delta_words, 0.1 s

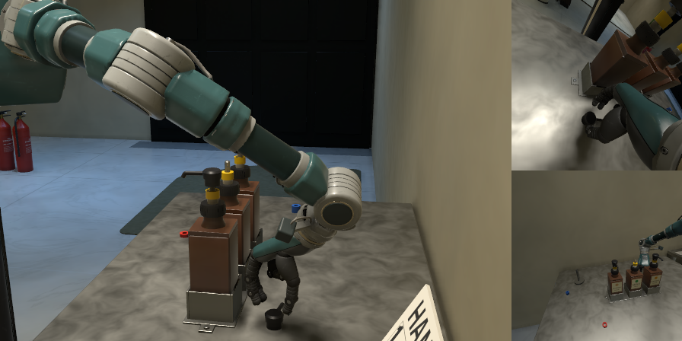R 27 458 856, -1 100 -1, -77 0 64, 42, tips 15 18 124, 23 75 126, 6 76 126, -10 40 66, -22 39 60. Base. Camera 506, 0 27 96, 100 0 0

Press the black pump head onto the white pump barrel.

R right 3 down 19 away 1 ccw 3 close 13t500509500i500491500m500491500r500500500l500500500 B500500500
